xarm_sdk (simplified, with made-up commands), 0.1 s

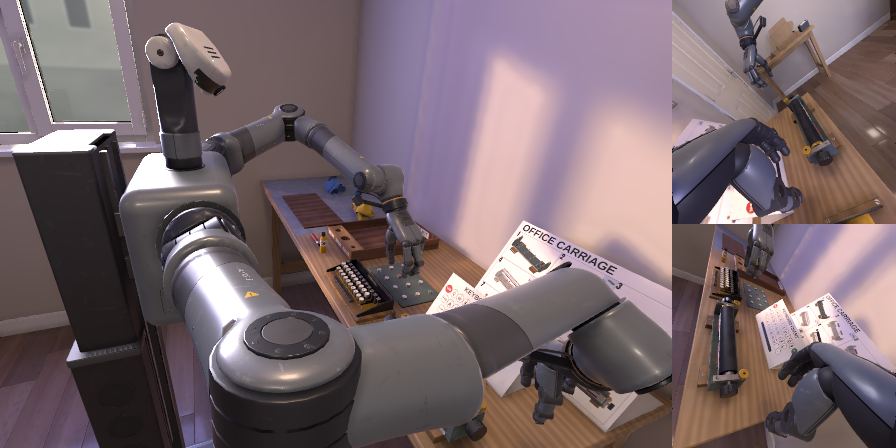R 524 -426 191, -1 0 -100, 65 76 -1, 47, tips 17 15 123, 26 79 125, 6 79 124, -13 41 67. L 515 -25 192, 2 0 -100, -16 99 -1, 47, tips 17 -15 124, 26 -79 125, 6 -79 125, -13 -40 67. Base. Camera 89 -659 630, 33 85 -41, 94 -34 5
right.set_servo_cartesian([524.2, -425.6, 190.6, -179.6, -0.1, 139.6])
right.set_gripper_position(418)
right.move_thumb(16.8, 15.3, 123.3)
right.move_index(26.5, 78.8, 124.8)
right.move_middle(5.6, 79.1, 124.3)
right.move_ring(-13.1, 40.5, 66.7)
left.set_servo_cartesian([514.6, -24.8, 191.5, -179.6, 1.3, -171.0])
left.set_gripper_position(416)
left.move_thumb(16.9, -15.4, 123.6)
left.move_index(26.4, -78.7, 124.9)
left.move_middle(5.6, -79.1, 124.6)
left.move_ring(-13.1, -40.1, 66.6)
base.move(0.0, 0.0, 0.0)

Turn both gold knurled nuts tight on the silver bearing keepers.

right.set_servo_cartesian([526.8, -438.6, 195.3, -179.4, -0.1, 139.6])
right.set_gripper_position(444)
right.move_thumb(16.9, 13.6, 123.2)
right.move_index(26.5, 80.2, 124.7)
right.move_middle(5.6, 80.4, 124.2)
right.move_ring(-13.1, 40.5, 66.8)
left.set_servo_cartesian([517.4, -12.5, 196.4, -179.9, 1.0, -171.1])
left.set_gripper_position(439)
left.move_thumb(17.0, -13.9, 123.5)
left.move_index(26.5, -80.0, 124.9)
left.move_middle(5.6, -80.5, 124.2)
left.move_ring(-13.3, -40.4, 67.0)
